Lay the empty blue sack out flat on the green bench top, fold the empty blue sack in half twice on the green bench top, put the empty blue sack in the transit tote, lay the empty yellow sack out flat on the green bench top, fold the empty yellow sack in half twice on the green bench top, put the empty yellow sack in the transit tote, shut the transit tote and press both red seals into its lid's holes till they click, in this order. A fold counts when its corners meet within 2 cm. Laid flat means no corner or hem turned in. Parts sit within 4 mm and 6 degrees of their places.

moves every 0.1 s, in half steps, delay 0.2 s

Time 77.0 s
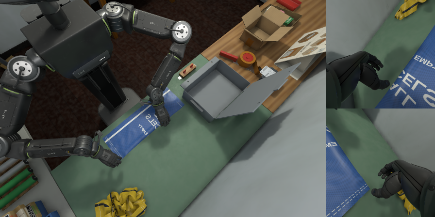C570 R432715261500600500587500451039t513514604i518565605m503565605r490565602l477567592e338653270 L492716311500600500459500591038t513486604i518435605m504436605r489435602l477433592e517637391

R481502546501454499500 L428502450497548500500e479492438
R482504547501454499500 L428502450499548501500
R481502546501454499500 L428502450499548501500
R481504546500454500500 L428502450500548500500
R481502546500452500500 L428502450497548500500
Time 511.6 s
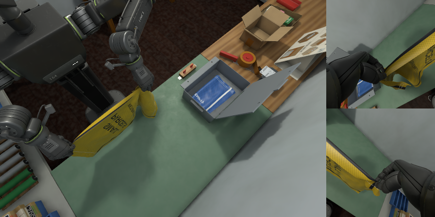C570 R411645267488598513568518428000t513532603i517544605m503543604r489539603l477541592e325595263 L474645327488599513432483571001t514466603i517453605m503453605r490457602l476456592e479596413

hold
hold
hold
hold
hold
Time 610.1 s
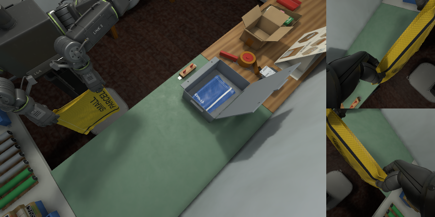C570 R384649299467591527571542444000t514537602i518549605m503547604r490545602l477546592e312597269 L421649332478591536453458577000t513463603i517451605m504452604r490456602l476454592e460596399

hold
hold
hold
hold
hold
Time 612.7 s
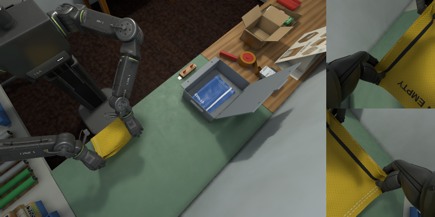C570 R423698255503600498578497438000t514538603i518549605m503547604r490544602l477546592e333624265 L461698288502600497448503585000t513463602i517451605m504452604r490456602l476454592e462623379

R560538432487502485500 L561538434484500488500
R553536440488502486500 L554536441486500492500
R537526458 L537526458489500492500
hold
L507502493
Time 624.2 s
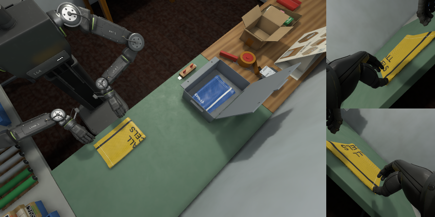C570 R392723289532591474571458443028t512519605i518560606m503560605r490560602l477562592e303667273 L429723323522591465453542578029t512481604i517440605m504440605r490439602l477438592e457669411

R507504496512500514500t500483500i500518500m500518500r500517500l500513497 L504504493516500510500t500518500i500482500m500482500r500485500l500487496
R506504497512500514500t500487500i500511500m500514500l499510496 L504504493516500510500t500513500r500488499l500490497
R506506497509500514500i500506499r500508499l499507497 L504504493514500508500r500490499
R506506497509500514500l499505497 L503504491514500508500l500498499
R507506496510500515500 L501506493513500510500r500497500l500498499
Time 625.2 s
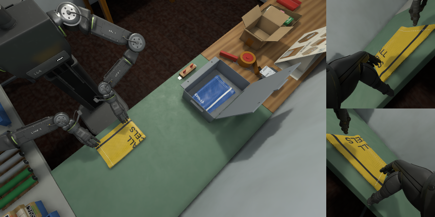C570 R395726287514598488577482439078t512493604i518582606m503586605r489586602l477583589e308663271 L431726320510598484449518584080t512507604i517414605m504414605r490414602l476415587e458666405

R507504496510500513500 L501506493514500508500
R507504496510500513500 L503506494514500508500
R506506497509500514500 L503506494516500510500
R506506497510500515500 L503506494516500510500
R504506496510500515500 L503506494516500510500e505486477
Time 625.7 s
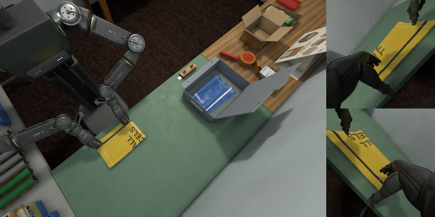C570 R396727286506600495578492438078t512493604i518582606m503586605r489586602l477583589e311661269 L431728319504600493448508585080t512507604i517414605m504414605r490414602l476415587e459664402

R506506497512500514500 L503506494513500510500
R506514497509500511500 L503514494511500508500
R504522499507500507500 L503522494
R501532499 L501532496506500503500
R500536500 L499536499
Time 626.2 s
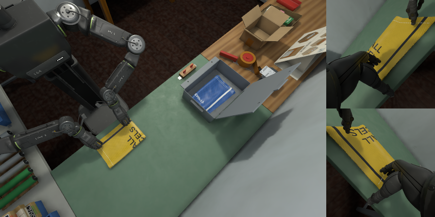C570 R397730286496600503578505437078t512493604i518582606m503586605r489586602l477583589e315659269 L432730318497600504448495585080t512507604i517414605m504414605r490414602l476415587e460662398

R499530501 L499528501
hold
Ri500504499 L500506503
Ri500505498
Ri500505498m501500500
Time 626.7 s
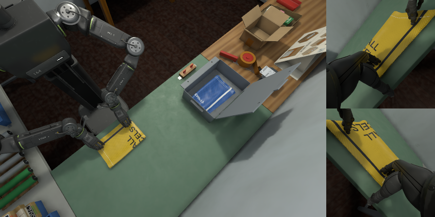C570 R397734285495600504578506437078t512493604i517582606m503586605r489586602l477583589e316662270 L432735317497600506448493585080t512507604i517414605m504414605r490414602l476415587e458664397

hold
Ri501505498
R496506504500500500500t500506500i500500499m500494500r500494500l500494503 L497506506499500499500t500494500i500504500m500506500r500506500l500501501
R492508509496500496500t500512500i500494499m500488500r500488500l500489503 L493508510494500497500t500489500i500509500m500512500r500512500l500506503
R486512514491500489500t500512500i500493499m500487500r500488500l500488503e486512506 L488512516487500493500t500489500i500511500m500513501r500513500l500507503
R481516520486500483500t500511500m500487501r500488500l500496501 L483514520479500488500t500490500i500511500m500513501r500512500l501510504
R478518523481500476500t500505500i500491500m500495501r500495500l500498500 L482516524473500482500t500496500i500511500m500507501r500505500l500510502
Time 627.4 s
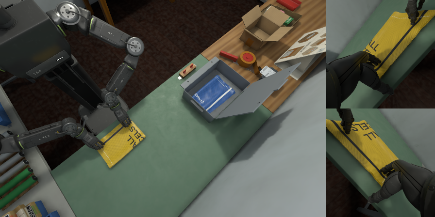C570 R397735285497600503578504437071t512499605i517583606m503582605r490580602l477577591e316662270 L432735317498600504448496585071t513501605i517418606m504418604r490419602l476416588e458665397

R475518523478500471500t500505500i500495500m500495501r500495500 L482520524469500481500t500494500i500505500r500505500l500505501e482534536
R476520522474500467500i500495500m500500501 L482520524466500478500i500505500m500505500l500503500e479538536
R478522520472500465500t500499500i500496500 L483522523461500477500i500505500r500502500l500499499e477540536
R479522519471500464500i500495500 L482522522460500475500m499500500l499498498
R479520522471500461500m500499500 L482522522457500475500t500498499i500502500m499501500r500501500l499499498
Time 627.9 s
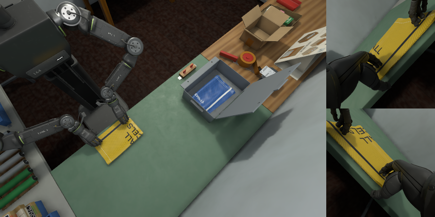C570 R395737288511599491577486438053t512509605i518574605m503575605r490570602l477570592e310668273 L430737320508599488449515585052t513491605i518427605m504426605r490431602l477431593e455670404

R478520520471500461500t500501500i500499500m500499500r500500501l500501500e478544534 L482520522460500475500t501488498i500507500m500504500
R481516520472500462500t501509499i500495500m500498499r500499500e479544539 L483516520460500475500t500501500i500501500r500500501l500498499
R481514520474500464500t500502500i500499500m500498500r500498500l500499500e478546543 L483514520461500477500t500503500r500501500l500499500e459544528
R481512520474500464500t500501500m500495500l500499500e473550549 L485512519461500477500m499505500e454546533
R481512520474500464500m500495500e471550553 L483512520463500478500r500501500e448548536
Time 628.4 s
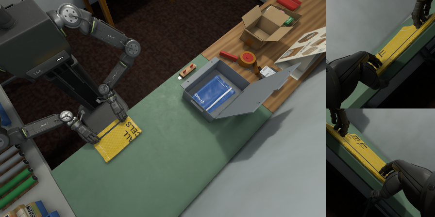C570 R392740291537588469569452446052t513510605i518575605m504576605r490571603l477571592e304677280 L427740323526587459455549575044t513483604i518427605m504426605r490432602l477431592e450678410

R479512522474500467500m500495500e474548556 L481512523464500479500t500499500m500502500r500501500e447546532
R482510519480500472500m500495500e480538547 L483510520471500484500t501488499i500507500m500502500r500501500l500501500e454536525
R486506514t501510499i499494500m500498500r500498500l500499500 L489506514480500489500t500500501i500503500m500502500l500499500
Rt500499500i500497500m500498500l500500499 Lt500498500r500503500l500502500
Rt500502500r500497500l500498500 Lt499506500i500504500m500504500r500501500l500499500
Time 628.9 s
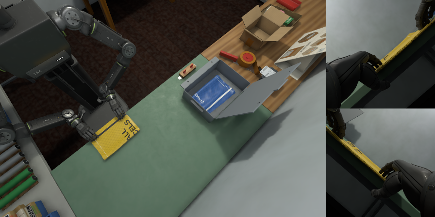C570 R389741295555570455555429457049t513511605i518574605m504572605r490570602l477570592e299686289 L424741326537570439464571560046t513487604i518428605m503429605r490431602l477431592e441687416

Rt499495500i500496500m500496500r500499500l500501500 Lt500504500i500505500m500504500
Ri500495500m500495500 Lm500505500l500499500
Ri500494500m500495500r500499500 Li499505500
Rt500502500i500496500r500497500l500497500 Lt500497500r500503500l500503500
R499500499t500509500i500492500m500492499r500492500l500491500 L499500501501500501500t500491500i500508500m500508500r500508500l500508500
R500498497t500512500i500488500m500487499r500488500l500488500e492502506 L500498500t500488500i500512500m500512500r500512500l500512500e496502510
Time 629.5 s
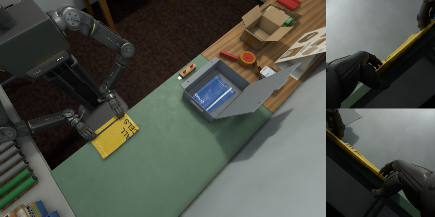C570 R388741296558567454552426458046t512511604i518570605m504570606r490569602l477570592e299687291 L424741326539566436466575557046t513489604i518430605m503431605r490432602l477430592e439688417

R501496496501500501500t500510500i500488500r500488500l500490500e487504507 L501496499504500501500t500490500i500512500m500512500l500510500e493502513
R501498496t500503500i500497500m499500500r500498500l500495500e485504510 L503498500t500498499i500502499m500502499r500501499l500501500e493504516
R500500497503500503500t500502500i500502499r500502499e486504509 L504498499t500494498i500506498m500505498r500503499l500501500e492504514
R501498496503500503500t500502499i500496499m500497499r500497499l500501500e487504507 L504498499503500503500t500501500i500503499m500502499r500502499l500501500e492504514
R501494496503502503500t500501500i500496500m500496500l500499500e487502507 L503496497t500497500i499506500m500504500r500501500e493504513
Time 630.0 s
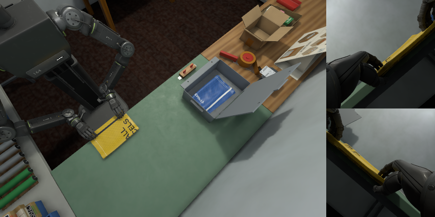C570 R389740295558567454552426458029t512522604i518564606m504564606r490562603l477557592e297687292 L424740326539567437466574558029t513478604i518436606m503436606r490439603l477442592e438688418

R501492496t500501500i500491500m500491500e487502507 L504494499503500503500t500494499i499507499m500505499r500501500e493502513
R501494496503500503500i499499500m500499500l500503500e490500504 L504494499t501490498i499508499r500501500
R501494496t501506499i499497499m500498499r499497500l500502500 L504494499t501492498m500504499
R500496497501500501500t500501500i499495499m500494499r500496500l500499500 L503496500501500501500i500506499r500501500l500501500
Ri500495500m500495500r500496500l500498500 Lt500497499i500506499m500503500r500501500
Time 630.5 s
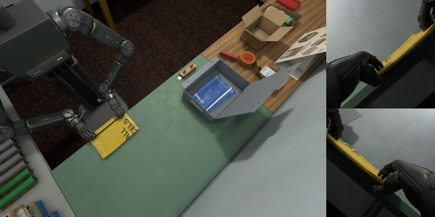C570 R389740294557569454554427457025t512524604i518561606m503561606r490560602l477557592e295688293 L425740325538569438465573559019t513471603i517440605m504440605r490440602l477443592e437689421

R500498500m500495500 L501498501m500503500r500501500l500502500
Ri500496501m500496500 Li500506499r500501500
Rt500503499i500498499m500498499r500496500l500497500 Lt500499500r500501500l500502500
Rt501508498i500496499m500497499 Lt500498500m500503500r500501500
Rt501512497i500494498m500495498r500496500l500497500 Lr500501500
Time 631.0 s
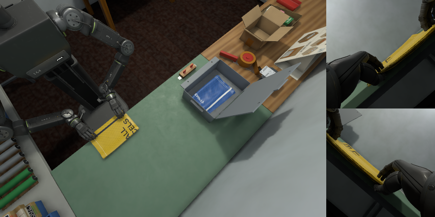C570 R390739294556569455554428457020t513525604i518558606m503558606r490556602l477557592e294688293 L425739325537569438464572559011t514466602i518443605m504443605r490442602l477444592e437689421

Rt501509498m500496499 L500500503499498499500i499506499r500501500l500501500
R499500501496500496500t500505499 L500498503493498496500m500503499l500501500
R496498501491500489500m500497499r500496499l500499500e496510513 L500496503487498493500r500501500l500502500
R496496501487500485500m500497499 L499496504484500490500
R496496504487500482500m500497499l500498500e493516524 L497496506483500489500m500502500e483512503
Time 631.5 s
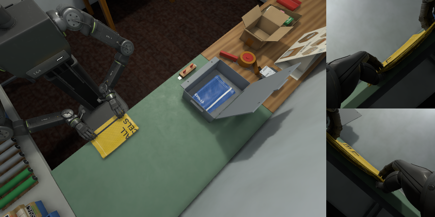C570 R390739294557568454553427458008t513534602i518555605m503556605r490554603l477554592e295688293 L425739325538568437465574558008t514466602i517445605m504444605r490443602l477446592e437689421

R496496504487500482500t500503499i500496499 L496496504481500488500i500504499r500501500
R494496506487500482500m500498500r500498500e495518528 L496496504481500488500e473516505
R494498506487500482500e498518528 L496496504481500488500t500498500m500501500l500501500
R496498504488500483500e499516527 L496498507483500489500r500501500e475516503
R496498504491500489500 L496498504487500493500i500502500e482510502
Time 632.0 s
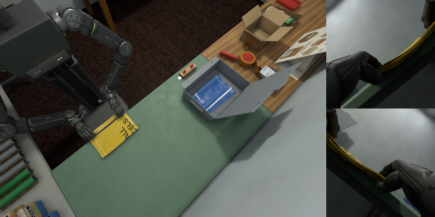C570 R389738294564557449544418465004t513536602i518553604m503553604r490551602l477552592e294691297 L425738325543557430471582549005t514465602i517449604m504447604r490444602l477448592e434691421

Rm500498500r500499500l500499500 Lm500501500l500501500
Lt500498499i500503500
Ri500497500 L499500501499500499500m500502500r500501500l500501500
Lt500497499
Rt500502499r500499500 Li500503499l500501500
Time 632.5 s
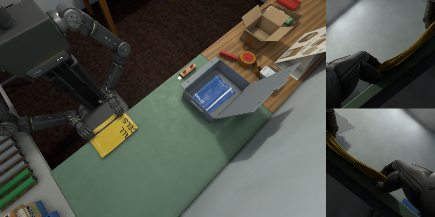C570 R389737295568550446539414469004t513536602i518552604m503552605r490550602l477551592e294692301 L425737326545550426474586543003t514464602i517449604m504447605r490445602l476449592e430693422

Rt500503499m500498499r500498500l500499500
Lr500501500
R501486499504502507500 L503484500509500506500
R504462493513502518500i500497499 L507460496520500514500
R507438490522500529500 L510438493531500519500l500501500
R511424488528500535500 L508424489536500523500
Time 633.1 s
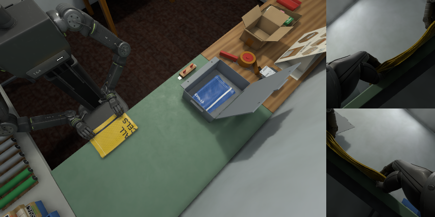C570 R389736294567552446541415468003t513536602i518551605m503551605r490548602l477550592e293692300 L425737326545552427473586544003t514464602i517450605m504448605r490447602l476450592e431693422

R512416487529498536500 L511416486539500523500m500501499
R515410484529498536500 L515410481540500525500
R519406480529498536500e507456443 L519404477540502525500e556458485
R525402477529498536500e524454437 L521402473539502526500e560456466
R528398474529498536500e541452434 L524398470539502526500
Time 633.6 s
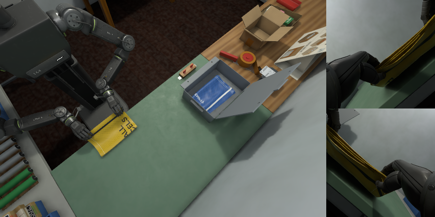C570 R391722292551575458558434453003t514536602i518551605m503551604r490548602l477550592e288685293 L427722323535575444460566564003t514464602i517450605m504449604r490447602l476451592e438686427

R529398473530498538500e553450437 L524398470541502526500
R528398474530498538500e561448439 L524396470541502526500
R528396474529498539500e571444441 L522396471541502526500
R525400480526498533500e574416429 L518400473536502523500e572400414
R521408481520498528500e569384422 L515408479527502518500e581366419
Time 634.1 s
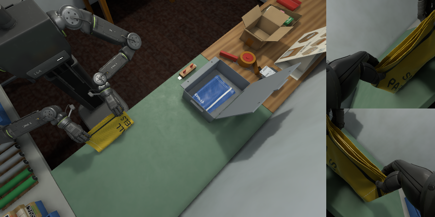C570 R396703286530592476571461442003t514536602i518551604m503551604r490548602l477550592e295676281 L432703317520592467452539578003t514464602i517450604m504449604r490447602l476451592e450677418

R515416484514498520500e557364427 L515418481521502512500e574350432
R514420483513500518500e547364440 L518420484520500511500e556360448
R515406479513502518500e543360453 L519404483521498512500e540362453
R521388476516502521500e545356465 L522386480523498514500e530358454
R524372473519500524500e543352475 L525372474524500515500e518348456
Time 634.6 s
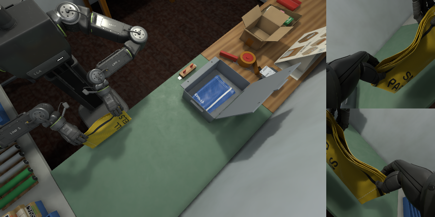C570 R400686282515598488577481439003t514535602i518551604m503551604r490548602l477550592e308656267 L435686313510598484450519584003t514464602i517450604m504449604r490447602l476451592e463655403

R524372476519500524500e539362485 L522372474526500517500e508352463
R517402483514500517500e527402495 L515402481e501392476
Re517444500 Le497438486
hold
L499492501501500501500
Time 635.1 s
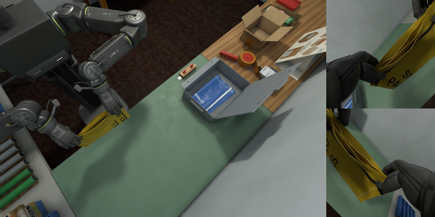C570 R404666278502600498578498438003t513535602i518551604m503551604r490548602l477550592e315629262 L439666309502600498448502585003t514464602i517450604m504449604r490447602l476451592e467627395

hold
hold
hold
hold
hold
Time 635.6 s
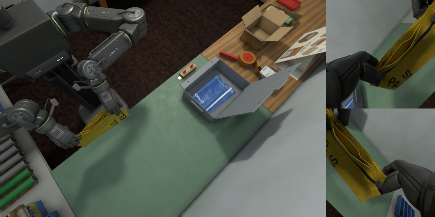C570 R404663278500600500578500437003t513535602i518551604m503551604r490548602l477550592e316626262 L440663309500600500448500586003t514464602i517450604m504449604r490447602l476451592e466624394

hold
hold
hold
hold
hold
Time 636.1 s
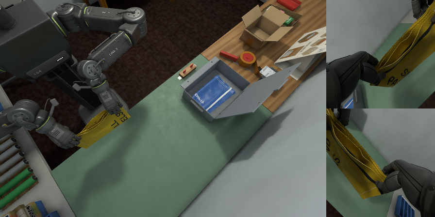C570 R404663278500600500578500437003t513535602i518551604m503551604r490548602l477550592e316626262 L440663309500600500448500586003t514464602i517450604m504449604r490447602l476451592e466624394

hold
hold
hold
hold
hold
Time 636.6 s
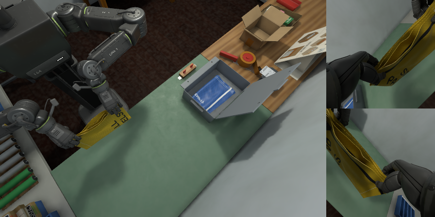C570 R404663278500600500578500437003t513535602i518551604m503551604r490548602l477550592e316626262 L440663309500600500448500585003t514464602i517450604m504449604r490447602l476451592e466624394

hold
hold
hold
hold
hold
